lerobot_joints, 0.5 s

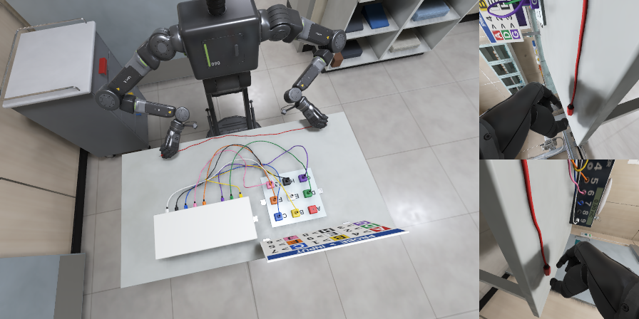R joints 26 65 -87 131 -24 -105 53, 275 -385 33, 9 -84 -54, 99 11 0, 14, tips 15 27 124, 15 67 125, 7 44 74, -10 40 66, -21 39 59. L joints -13 63 -37 128 -28 -92 41, 276 444 32, 1 84 -54, -100 1 0, 12, tips 15 -28 124, 15 -67 125, 6 -43 74, -10 -40 66, -21 -39 60. Torso joints 350. Base. Camera 770 -48 1003, -36 3 -93, 19 98 -5
{"right_j1.pos": 26.2, "right_j2.pos": 64.7, "right_j3.pos": -86.6, "right_j4.pos": 131.2, "right_j5.pos": -24.2, "right_j6.pos": -105.2, "right_j7.pos": 52.5, "right_grip.pos": 14, "right_thumb_x.pos": 15.0, "right_thumb_y.pos": 26.6, "right_thumb_z.pos": 123.9, "right_index_x.pos": 15.2, "right_index_y.pos": 66.8, "right_index_z.pos": 125.1, "right_middle_x.pos": 6.6, "right_middle_y.pos": 43.8, "right_middle_z.pos": 74.0, "right_ring_x.pos": -9.9, "right_ring_y.pos": 40.0, "right_ring_z.pos": 66.1, "right_little_x.pos": -21.5, "right_little_y.pos": 39.1, "right_little_z.pos": 59.3, "left_j1.pos": -13.4, "left_j2.pos": 63.1, "left_j3.pos": -36.9, "left_j4.pos": 128.1, "left_j5.pos": -27.5, "left_j6.pos": -91.7, "left_j7.pos": 40.7, "left_grip.pos": 13, "left_thumb_x.pos": 15.4, "left_thumb_y.pos": -27.6, "left_thumb_z.pos": 123.9, "left_index_x.pos": 15.2, "left_index_y.pos": -66.7, "left_index_z.pos": 125.4, "left_middle_x.pos": 6.2, "left_middle_y.pos": -43.3, "left_middle_z.pos": 73.8, "left_ring_x.pos": -10.0, "left_ring_y.pos": -39.9, "left_ring_z.pos": 65.9, "left_little_x.pos": -21.4, "left_little_y.pos": -38.7, "left_little_z.pos": 59.8, "t1.pos": 350.2, "forward.pos": 0.0, "left.pos": 0.0, "turn_left.pos": 0.0}

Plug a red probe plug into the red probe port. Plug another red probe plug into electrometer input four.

{"right_j1.pos": 24.6, "right_j2.pos": 62.6, "right_j3.pos": -87.1, "right_j4.pos": 126.7, "right_j5.pos": -25.6, "right_j6.pos": -103.3, "right_j7.pos": 54.5, "right_grip.pos": 9, "right_thumb_x.pos": 15.0, "right_thumb_y.pos": 30.6, "right_thumb_z.pos": 123.9, "right_index_x.pos": 15.2, "right_index_y.pos": 62.7, "right_index_z.pos": 125.1, "right_middle_x.pos": 6.5, "right_middle_y.pos": 43.9, "right_middle_z.pos": 74.2, "right_ring_x.pos": -10.0, "right_ring_y.pos": 40.0, "right_ring_z.pos": 65.7, "right_little_x.pos": -21.3, "right_little_y.pos": 39.1, "right_little_z.pos": 59.4, "left_j1.pos": -13.2, "left_j2.pos": 60.4, "left_j3.pos": -38.4, "left_j4.pos": 123.7, "left_j5.pos": -30.0, "left_j6.pos": -89.1, "left_j7.pos": 41.9, "left_grip.pos": 6, "left_thumb_x.pos": 15.1, "left_thumb_y.pos": -32.5, "left_thumb_z.pos": 124.3, "left_index_x.pos": 15.3, "left_index_y.pos": -60.0, "left_index_z.pos": 125.5, "left_middle_x.pos": 6.1, "left_middle_y.pos": -43.4, "left_middle_z.pos": 73.7, "left_ring_x.pos": -10.1, "left_ring_y.pos": -39.8, "left_ring_z.pos": 65.8, "left_little_x.pos": -20.6, "left_little_y.pos": -38.9, "left_little_z.pos": 59.4, "t1.pos": 350.2, "forward.pos": 0.0, "left.pos": 0.0, "turn_left.pos": 0.0}
